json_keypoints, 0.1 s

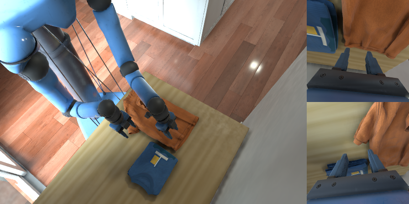R 416 -166 88, 32 5 -95, 9 99 8, 55. L 614 -72 94, 39 -2 -92, 7 100 0, 45. Base. Camera 757 -416 1135, -26 38 -89, 87 49 -5
{"right": {"points": [378.3, -171.6, 201.8, 412.9, -203.1, 85.1, 420.0, -128.3, 91.3]}, "left": {"points": [567.3, -69.5, 204.9, 615.8, -39.9, 94.3, 611.3, -105.0, 94.2]}, "base": [0.0, 0.0, 0.000]}

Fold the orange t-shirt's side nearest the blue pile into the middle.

{"right": {"points": [374.5, -170.8, 200.8, 408.6, -202.8, 83.8, 414.8, -126.4, 89.9]}, "left": {"points": [585.1, -95.1, 201.6, 633.0, -65.9, 90.6, 628.5, -131.1, 90.7]}, "base": [0.1, 0.0, 0.000]}
